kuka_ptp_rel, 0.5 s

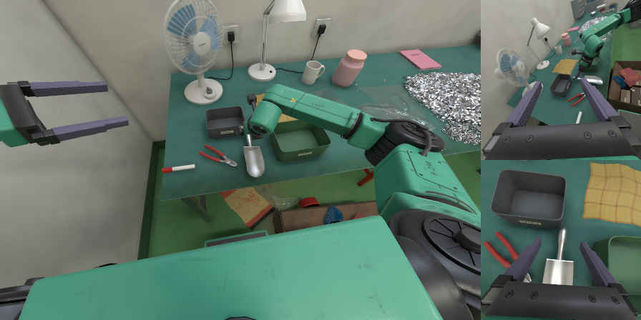R joints 64 47 -74 101 -133 69 55, 524 -116 836, 53 3 -85, 3 -100 -2, 80. L joints -10 58 36 118 -64 72 -57, 406 197 1121, 51 -78 -37, -86 -45 -25, 80. Torso joints 720. Camera 119 -10 1335, 49 -8 -87, -17 -99 0

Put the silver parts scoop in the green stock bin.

R: PTP_REL {A1 2.49, A2 -0.31, A3 -3.30, A4 0.16, A5 -1.61, A6 -0.35, A7 3.17}
L: PTP_REL {A1 0.06, A2 0.07, A3 0.01, A4 -0.02, A5 0.05, A6 0.01, A7 0.05}
